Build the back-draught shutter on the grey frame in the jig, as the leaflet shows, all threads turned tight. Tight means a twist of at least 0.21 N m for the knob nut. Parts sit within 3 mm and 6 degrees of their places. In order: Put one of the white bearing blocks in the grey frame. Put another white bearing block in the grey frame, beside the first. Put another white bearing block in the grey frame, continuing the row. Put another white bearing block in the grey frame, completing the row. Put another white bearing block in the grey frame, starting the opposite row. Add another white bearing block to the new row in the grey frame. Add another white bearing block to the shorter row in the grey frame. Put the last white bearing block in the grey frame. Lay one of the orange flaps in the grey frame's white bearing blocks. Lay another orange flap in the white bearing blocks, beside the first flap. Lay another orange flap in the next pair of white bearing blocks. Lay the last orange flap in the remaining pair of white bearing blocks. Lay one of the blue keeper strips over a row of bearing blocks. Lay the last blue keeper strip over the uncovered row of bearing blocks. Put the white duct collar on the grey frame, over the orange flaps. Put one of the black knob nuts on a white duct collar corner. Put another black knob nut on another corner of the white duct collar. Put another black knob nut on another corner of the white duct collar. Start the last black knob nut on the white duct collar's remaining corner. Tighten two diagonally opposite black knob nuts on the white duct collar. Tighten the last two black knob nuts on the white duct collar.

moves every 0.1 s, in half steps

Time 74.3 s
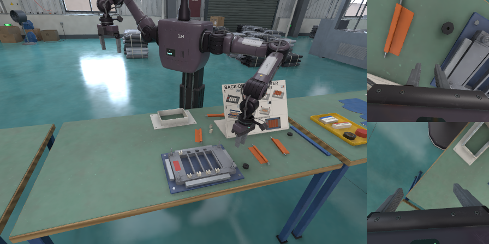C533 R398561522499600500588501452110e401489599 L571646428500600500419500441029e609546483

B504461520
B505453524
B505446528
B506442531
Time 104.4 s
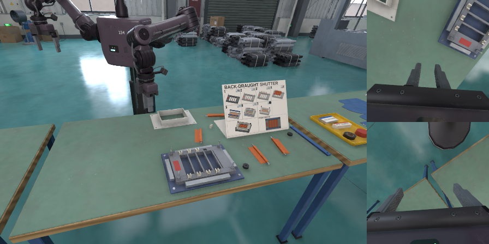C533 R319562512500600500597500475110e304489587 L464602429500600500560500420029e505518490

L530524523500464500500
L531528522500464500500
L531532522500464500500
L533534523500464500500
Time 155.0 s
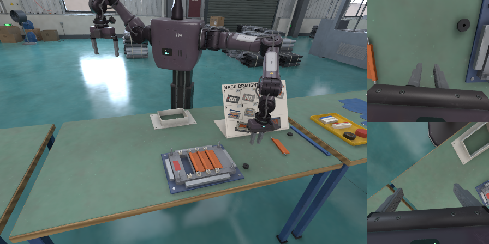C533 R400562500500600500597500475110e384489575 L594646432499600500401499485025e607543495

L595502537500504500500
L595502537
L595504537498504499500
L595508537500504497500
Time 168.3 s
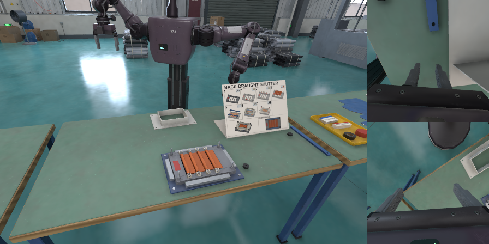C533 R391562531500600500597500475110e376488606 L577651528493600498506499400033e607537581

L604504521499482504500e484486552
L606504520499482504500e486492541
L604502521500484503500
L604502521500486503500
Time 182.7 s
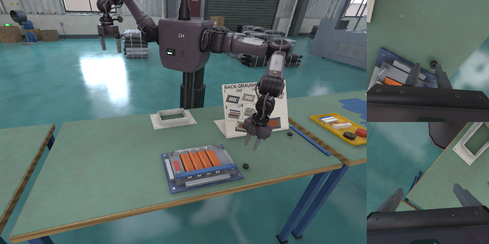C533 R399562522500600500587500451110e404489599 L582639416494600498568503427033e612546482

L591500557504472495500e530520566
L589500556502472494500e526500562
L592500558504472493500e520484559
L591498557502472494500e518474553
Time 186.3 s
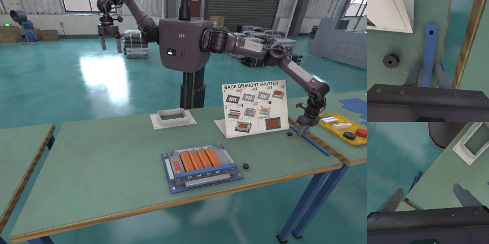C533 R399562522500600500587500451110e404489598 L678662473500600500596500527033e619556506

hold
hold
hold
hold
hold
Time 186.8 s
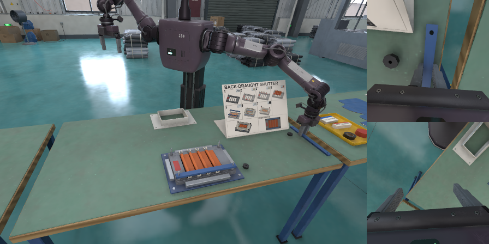C533 R399562522500600500587500451110e404489598 L678662473500600500596500527019e619556506

L497496503
L497484503500504500500
L494466500500510500500
L481444491500520500500
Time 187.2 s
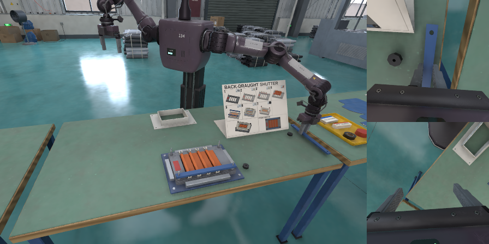C533 R399562522500600500587500451110e404489598 L677657473500600500598500521019e620553507

L463428481499528502500
L442438466499532502500
L424460453500534500500e503476527
L414478447500534500500
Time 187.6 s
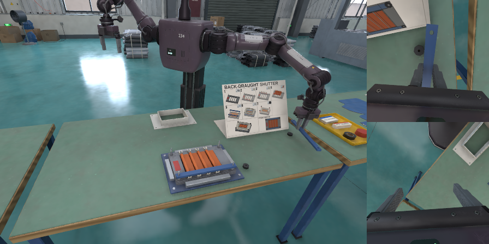C533 R399562522500600500587500451110e404489598 L663645464501600500600499496019e621544515

L408488450499532502500
L406490459499532502500
L404488465500530500500
L401488470500530500500
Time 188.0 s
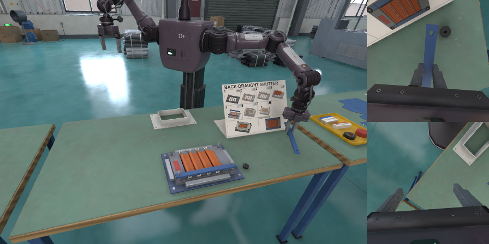C533 R399562522500600500587500451110e404489598 L642643455501600500596499472019e621541517

L400488475499530502500
L399488479499528502500e500502500
L399488482500528500500e501506496
L398488483502528501500
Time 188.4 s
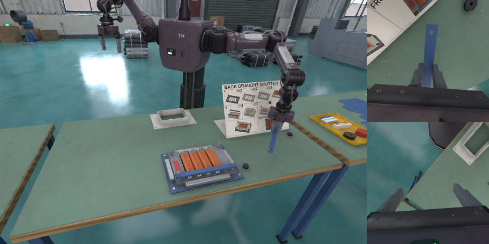C533 R399562522500600500587500451110e404489598 L620641450501600500587499452019e621541517

L398488483500526503500
L398490483499526502500
L398490483500526500500
L399490482500526500500e493510449
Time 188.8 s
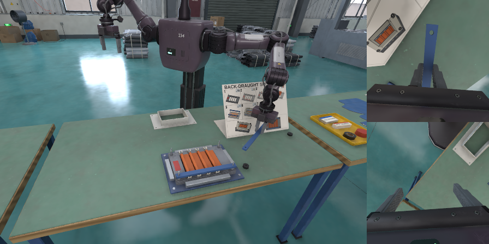C533 R399562522500600500587500451110e404488598 L597639445501600500576500435019e620541510

L399492479499526502500e490512444
L399494479499526502500e488512440
L400494478500524500500
L399494476500524500500
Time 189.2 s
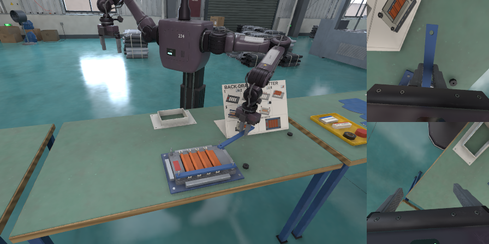C533 R399562522500600500587500451110e404489598 L575638440501600500562500421019e618544496

L399496473499524502500
L400498475499524502500
L402498473500524500500
L400498472500526500500
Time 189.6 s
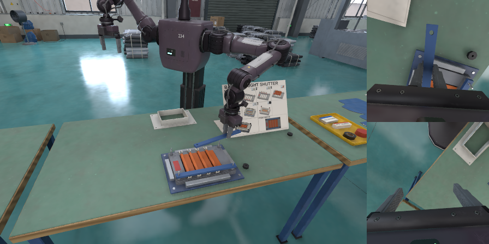C533 R399562522500600500587500451110e404489598 L553638433500600500546500411019e609546478

L401500470499524502500
L404506473499524502500e435506425
L413508475499522502500e433506434
L438512483499516502500e445506453
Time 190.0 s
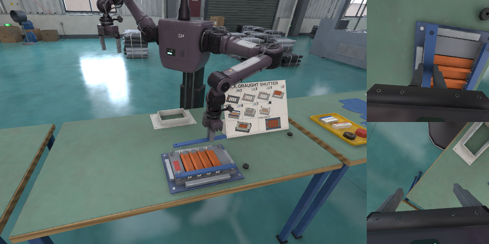C533 R399562522500600500587500451110e404489599 L533640427500600500530500405019e595548462

L464514493500510500500
L486508498499506502500
L499502502
hold
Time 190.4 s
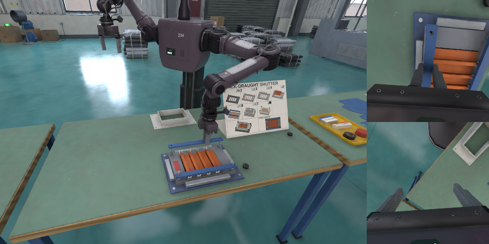C533 R399562522500600500587500451110e404488599 L530642426500600500526500404019e591548459

hold
hold
hold
L499502502
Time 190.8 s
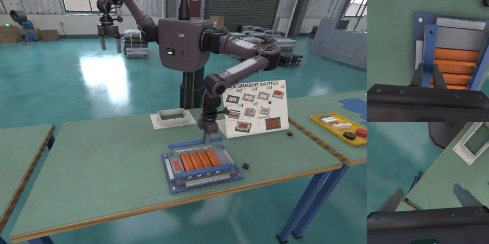C533 R399562522500600500587500451110e404488599 L530642426500600500526500404019e591548459

L499508502501500498500
L499510502
L499512502
L502520501
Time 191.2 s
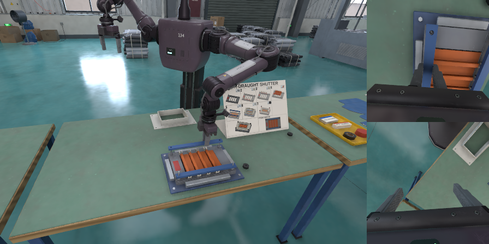C533 R399562522500600500587500451110e404488599 L529645426500600500526500404019e590549458

L502526501
L500526503
L500524503
L500514503
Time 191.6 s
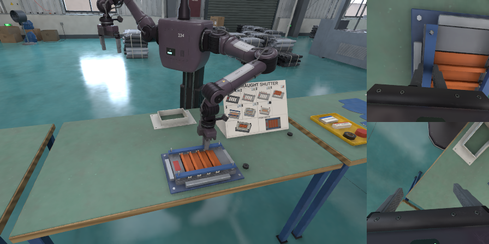C533 R399562522500600500587500451110e404488599 L529651426500600501526500404019e589551457

hold
hold
L500500503499500502514
hold
hold
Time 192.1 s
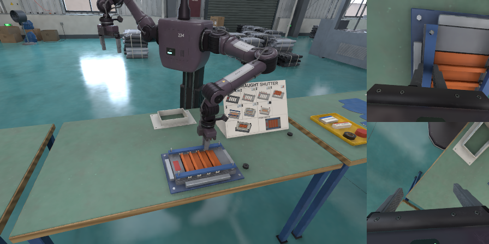C533 R399562522500600500587500451110e404488599 L529651426500600500526500403019e589551457

hold
L502498501
hold
L499488502
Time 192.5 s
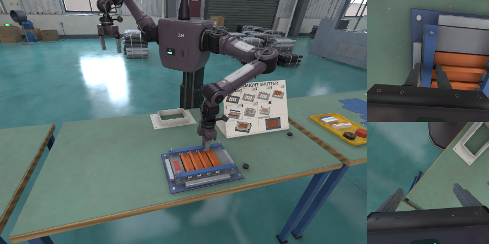C533 R399562522500600500587500451110e404488599 L530651426500600500526500404033e589551457

L497474503500502500500
L488464516500512500500
L471460536500526500500
L456466554500534500500
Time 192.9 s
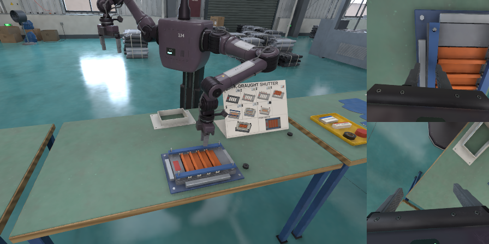C533 R399562522500600500587500451110e404488599 L526644430500600500517500401033e590550457

L444480565500538500500e469492478
L440494570501538498500e460500473
L441498568500538500500e454504474
L441500571500538500500
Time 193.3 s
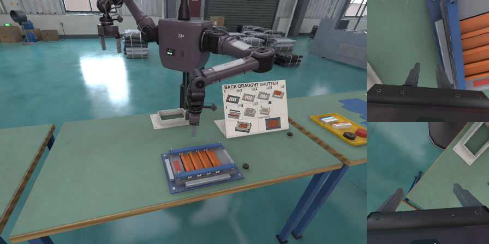C533 R399562522500600500587500451110e404489599 L514642444500600500487500401033e582549453

L441498571500538500500e440492469
L441498571500538500500e431490470
L441498568500538500500e423482470
L443500569500538500500e416486475
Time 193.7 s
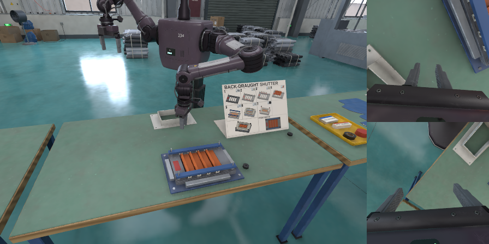C533 R399562522500600500587500451110e404489599 L500642460500600500459500409033e567547446

L441498571500538500500e412494480
L441498571502538501500e407486486
L443498569502538501500e405488494
L443498569500538500500e402496497
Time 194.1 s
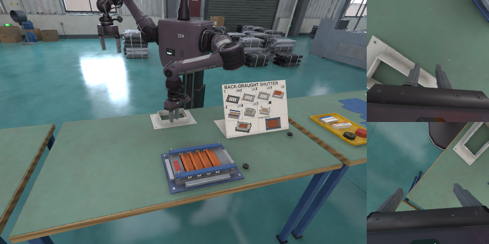C533 R399562522500600500587500451110e404489599 L487642475500600500434500425033e547544443

L443498569500538500500e404502504
L441498568500536500500
L441500568502536501500e402494521
L444506568502538501500e403482530
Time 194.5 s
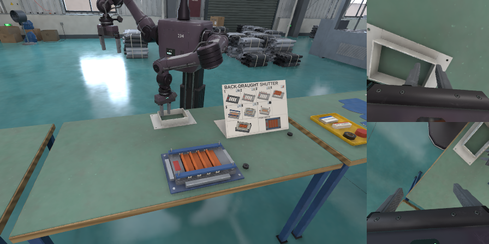C533 R399562522500600500587500451110e404489599 L474642490500600500415500447033e524544446

L448516563500538500500e410494534
L461524548500530500500
L481526528502520501500
L497520510500512503500
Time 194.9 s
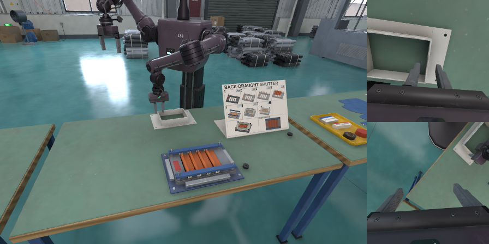C533 R398562523500600500587500451110e404489599 L465647501501600500405501468033e510545452

L502510501
hold
L502498501500500500500
hold
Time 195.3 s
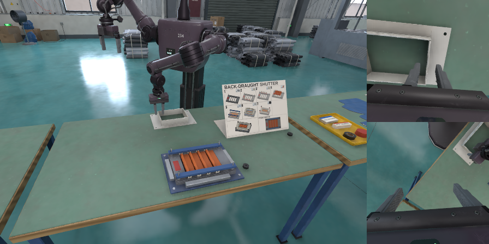C533 R399562522500600500587500451110e404489599 L465648501500600500405500470033e509546452

L502504501
L503516503500502500500
L505530504
L504542501
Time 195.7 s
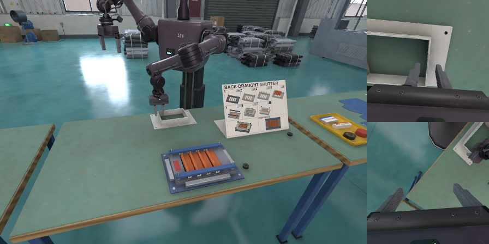C533 R399562522500600500587500451110e404489599 L465652501500600500404500471033e508548453

L503544500
L503534500
L502520501
hold
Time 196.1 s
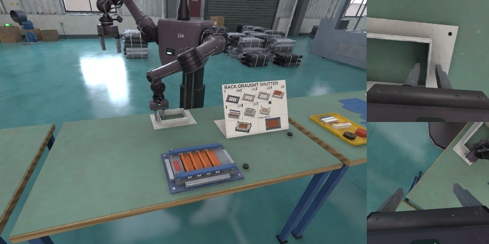C533 R399562522500600500587500451110e404489599 L465659501500600500404500470033e508553454

hold
hold
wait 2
L504500501
L506500500
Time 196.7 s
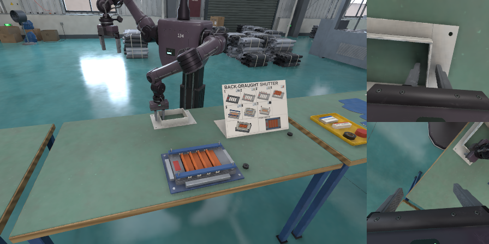C533 R399562522500600500587500451110e404489599 L465660501500600500404500471033e508553454

hold
hold
L502498501
L502498501500500500467
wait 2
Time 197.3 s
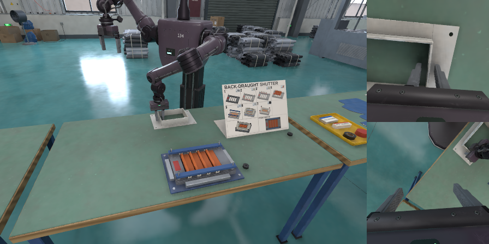C533 R399562522500600500587500451110e404489599 L465660501500600500404500471021e508553454

hold
hold
hold
L503496500
L504484498
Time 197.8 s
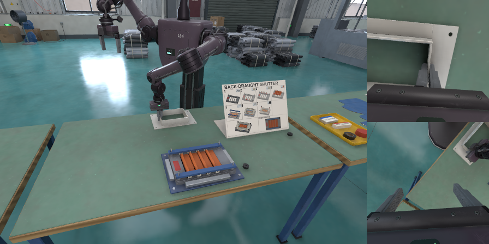C533 R399562522500600500587500451110e404489599 L465660501500600500404500471004e508553454

L507468492
L513454469
L523444443e549448471
L530448425e562446471
